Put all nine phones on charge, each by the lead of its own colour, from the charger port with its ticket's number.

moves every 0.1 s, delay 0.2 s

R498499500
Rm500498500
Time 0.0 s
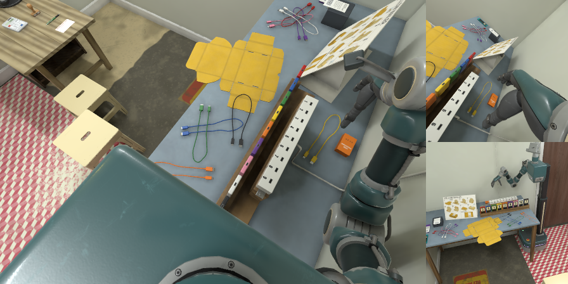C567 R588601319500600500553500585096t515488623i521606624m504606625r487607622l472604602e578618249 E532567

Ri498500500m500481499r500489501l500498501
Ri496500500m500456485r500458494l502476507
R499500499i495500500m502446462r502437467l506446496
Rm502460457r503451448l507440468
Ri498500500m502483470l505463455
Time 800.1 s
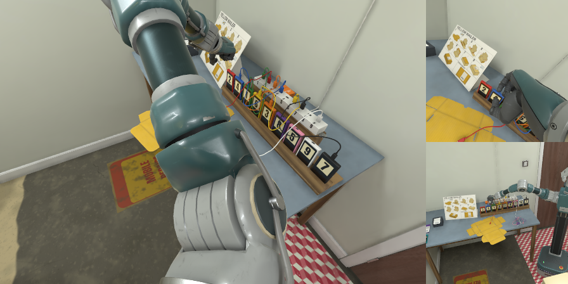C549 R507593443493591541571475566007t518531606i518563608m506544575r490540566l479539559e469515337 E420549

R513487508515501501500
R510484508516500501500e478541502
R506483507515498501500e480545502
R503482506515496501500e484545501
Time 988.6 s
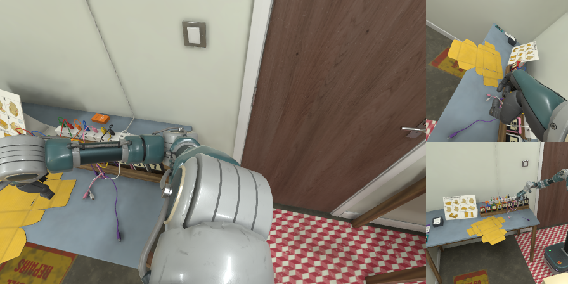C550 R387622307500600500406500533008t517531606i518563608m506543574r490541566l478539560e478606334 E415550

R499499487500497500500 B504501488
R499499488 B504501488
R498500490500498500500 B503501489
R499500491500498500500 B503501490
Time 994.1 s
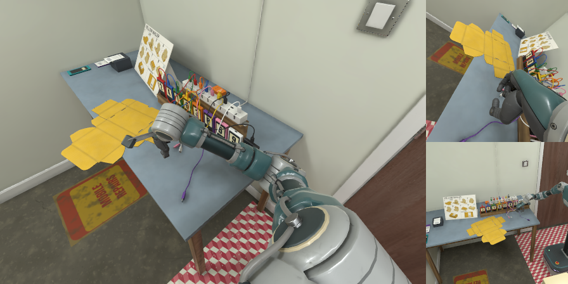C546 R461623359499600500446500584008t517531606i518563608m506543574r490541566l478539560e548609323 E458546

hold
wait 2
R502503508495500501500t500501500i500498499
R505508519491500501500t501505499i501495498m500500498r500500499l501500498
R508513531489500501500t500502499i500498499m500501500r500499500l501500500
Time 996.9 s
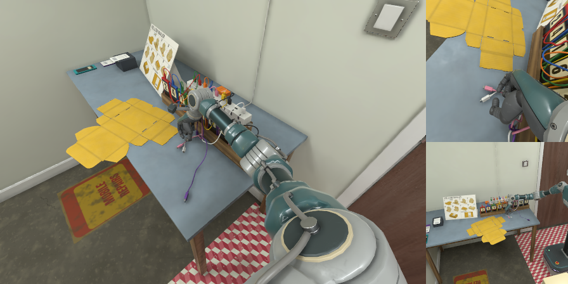C546 R471649397498592462443531576006t518532606i518562608m506543574r490540566l479539560e535602330 E459546

R490510496512492508500
R488512496514491509500
R489514497513492509500
R491514498511493507500
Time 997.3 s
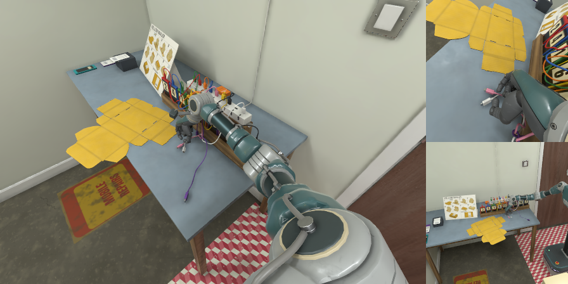C546 R468652397493596473435516574007t518531606i518563608m506543574r490540566l479539560e539607326 E459546

R495514498506496504500
R498513498502499502500
R499508502501506501500
R501506505500513500500
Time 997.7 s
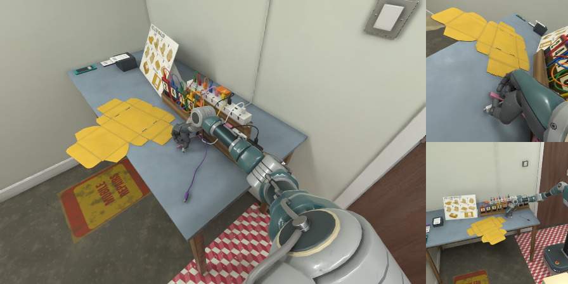C546 R464657397487598484428502570007t518531606i518563608m506543574r490540566l479539560e540610324 E459546

R503502506500514500500
R506501505500511500500t498499501
R508501505500507500500
R508501505t498498501
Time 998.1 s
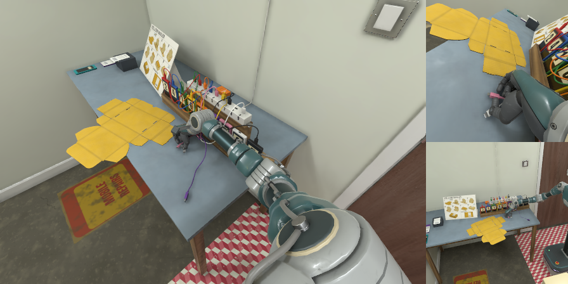C546 R465659400484598487440501580007t519531606i518563608m506543574r490540566l479539560e539612322 E459546

Rt498498501
hold
hold
hold
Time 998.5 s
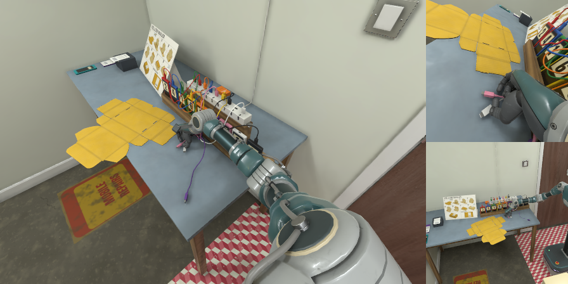C546 R467659402483598487443501582008t517531606i518563608m506543574r490540566l479539560e540612322 E459546

hold
R501501499501493499500t500499501
R501501499501487499500t501501501i500497500
R501501499501489499500t501504500i500495500
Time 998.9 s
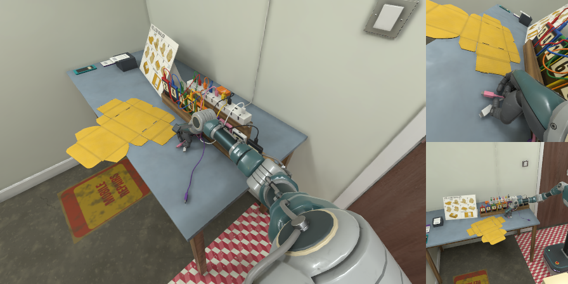C546 R467659402484598487440500580008t517531606i518563608m506543574r490540566l479539560e539611323 E459546

R501500498i500495500
Rt500503500i500495500
Rt500503500i501495500
Ri501495500
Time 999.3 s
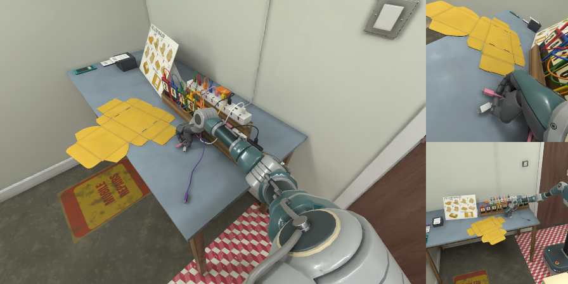C546 R467660401486598487433500574001t518534606i518558608m506543574r490540566l479539560e539610324 E459546

Rt500503500i501495499
Rt500503500i501495499
Rt500499500i500499500
Rt500502498i500497498m500500499l500500499
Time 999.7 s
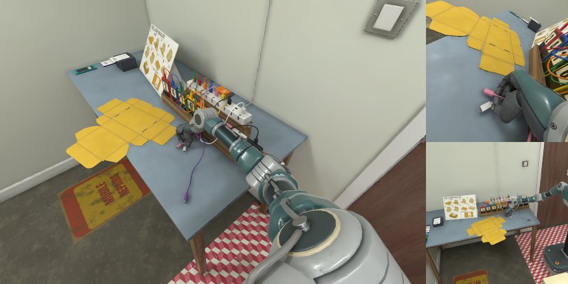C546 R467660401486598487433500574000t518536607i519553608m506543574r490540566l479539560e539610324 E459546

Rt501506497i501493496m500500497r500500498l500500497
Rt501508496i502491495r500500497
Rt501508496m500500497r500500497l501500497
Rm500500497r500500497l501500497
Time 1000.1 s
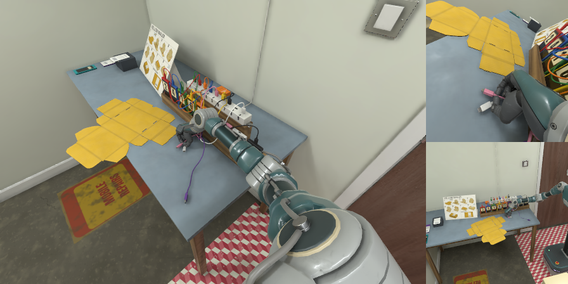C546 R467660401486598487433500574000t518537606i519551608m507543572r491540564l479539558e539610324 E459546

Rt500506498i501495497m500500497r500500497
Rt500504499i501496498m500500497r500500497l500500498
Rm500500497r499500497l500500498
Rm500500497r499501498l500501498
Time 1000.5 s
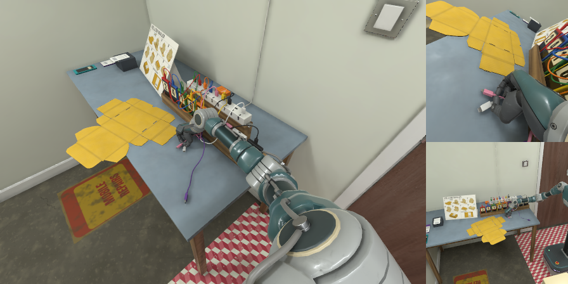C546 R467660401486598487433500574000t518537606i519551608m507543568r491540560l479539554e539610324 E459546

Rm500501498
hold
hold
Rm500500499r500502499l500501499
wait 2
R500496498
R499493497
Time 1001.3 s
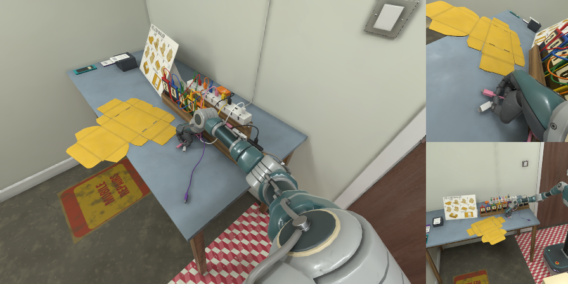C546 R467660401486598487433500574000t518537606i520551608m507544564r490542557l478541552e539610324 E459546

R498490497
R498487497
R498485497
R498484497
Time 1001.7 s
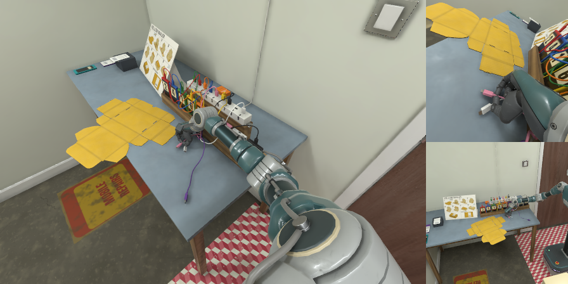C546 R467657401486598487433500574000t518536606i520551608m507544564r490542557l478541552e540610324 E459546

R498489498
hold
R500499498
hold
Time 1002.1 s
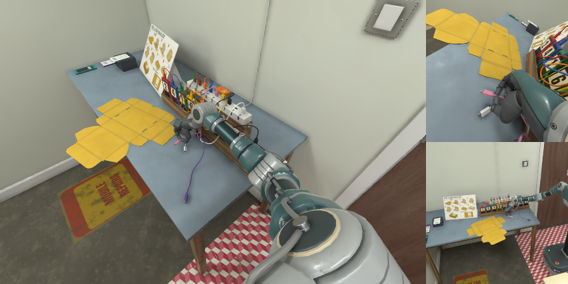C546 R466652400486598487433500574000t518536606i520551608m507544564r490542557l478541552e540609325 E459546

R501498498
R500490497502497499500
R499481495504494497500
R498469494507491495500
R499461492509488494500
